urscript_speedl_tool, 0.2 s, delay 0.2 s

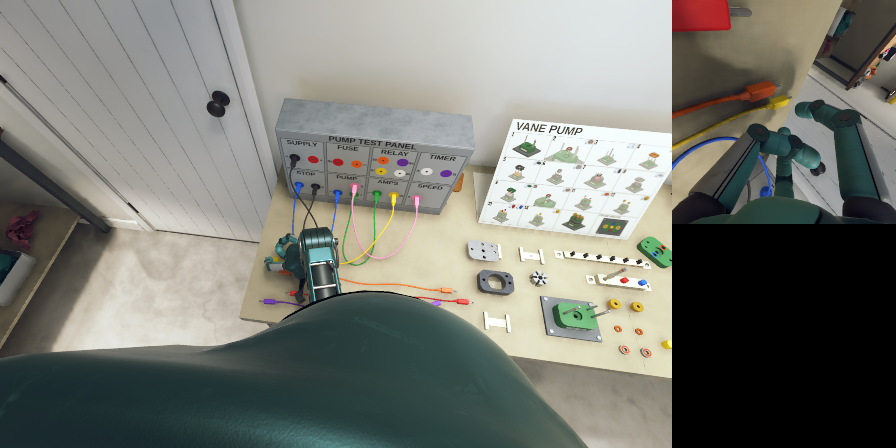R -155 804 354, -67 65 36, -57 -76 31, 35, tips 0 30 106, 21 12 152, -21 12 153. Base. Head 18 61. Camera 1688, 0 87 49, 100 0 0

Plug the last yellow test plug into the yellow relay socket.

speedl(in_tool([0.001, -0.020, 0.017, 0.00, 0.00, 0.00]), a=5)
rq_move(195)
set_thumb([0.000, 0.000, 0.000])
set_index([0.000, 0.000, 0.000])
set_middle([0.000, 0.000, 0.000])
set_base([0.000, 0.000, 0.00])
set_head([0.00, 0.00])
